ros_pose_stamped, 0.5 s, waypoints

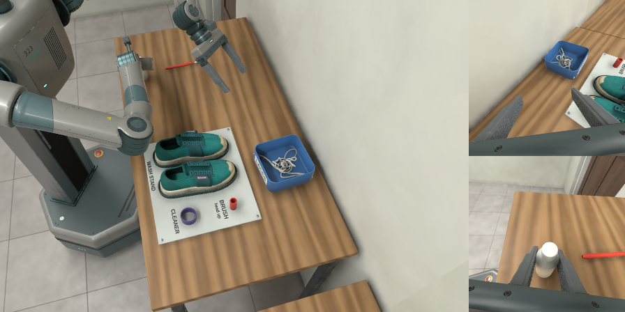R 253 318 46, -24 66 -71, 94 34 0, 38. L 691 181 211, 67 -21 -71, -29 -96 0, 104. Base. Camera 919 -734 1114, -13 55 -83, 97 25 1
right_pose: {position: {x: 0.2534, y: 0.3183, z: 0.0459}, orientation: {x: -0.529, y: -0.758, z: -0.219, w: 0.313}}
right_gripper: {position: 0.0385}
left_pose: {position: {x: 0.6909, y: 0.1811, z: 0.2110}, orientation: {x: 0.914, y: -0.135, z: 0.377, w: 0.057}}
left_gripper: {position: 0.1036}
base: {forward: 0.0000, left: 0.0000, turn_left: 0.000}

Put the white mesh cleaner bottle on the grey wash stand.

right_pose: {position: {x: 0.2638, y: 0.3043, z: 0.0975}, orientation: {x: -0.542, y: -0.749, z: -0.222, w: 0.310}}
right_gripper: {position: 0.0355}
